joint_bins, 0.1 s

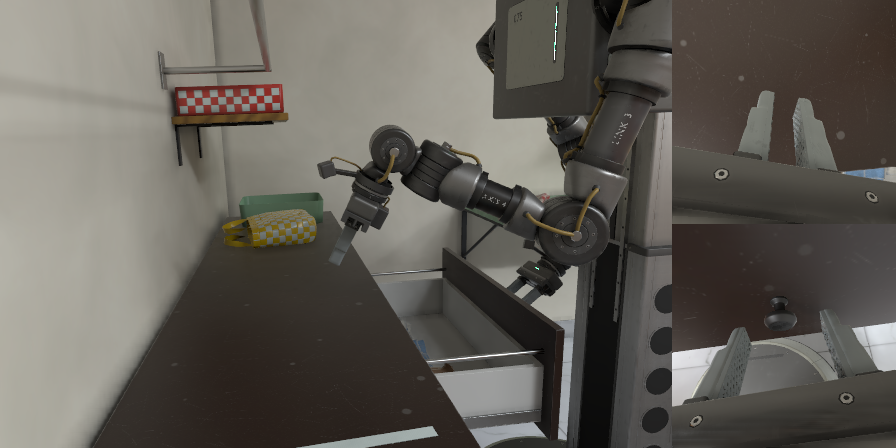R joints -48 11 -41 83 41 15 12, 73 -167 703, 79 5 -61, 6 -100 0, 60. L joints 14 -3 -21 108 15 -94 -7, 547 114 940, 45 -15 -88, -24 -97 4, 18. Torso joints 861. Base. Camera 637 914 1162, -11 -97 -20, -99 12 -4

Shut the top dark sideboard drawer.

125 124 138 130 117 130 122 139 128 128 128 128 128 128 128 43 127 128 128 128
